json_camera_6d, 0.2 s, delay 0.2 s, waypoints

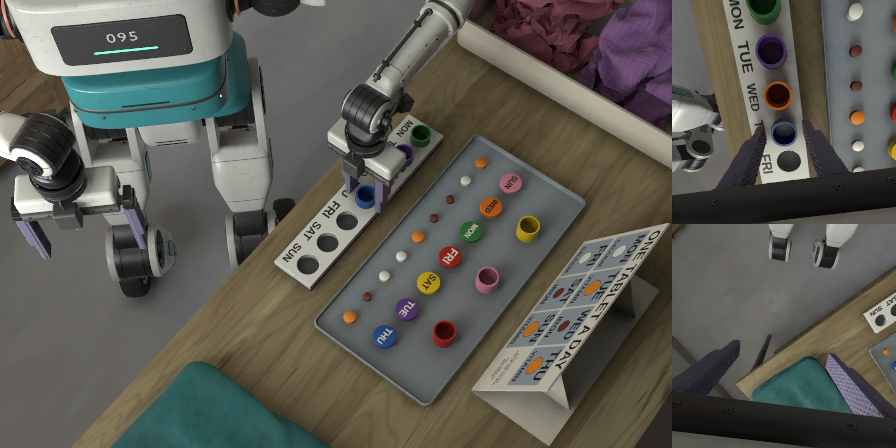R -350 28 1457, 3 48 88, 99 -11 3, 128. L 54 -52 1768, 3 48 88, 78 54 -32, 54. Base. Camera 1562, -3 -48 -88
{"right": {"position": [-0.350, 0.028, 1.457], "rotation": [-0.106, -0.870, 0.482, 0.994, -0.107, 0.027], "gripper": 0.128}, "left": {"position": [0.054, -0.052, 1.768], "rotation": [0.622, -0.695, 0.360, 0.782, 0.536, -0.317], "gripper": 0.054}, "base": [0.000, 0.000, 0.000]}

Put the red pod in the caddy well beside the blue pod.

{"right": {"position": [-0.350, 0.028, 1.457], "rotation": [-0.106, -0.870, 0.482, 0.994, -0.107, 0.027], "gripper": 0.128}, "left": {"position": [0.075, -0.024, 1.718], "rotation": [0.628, -0.697, 0.348, 0.778, 0.541, -0.321], "gripper": 0.054}, "base": [0.000, 0.000, -0.001]}
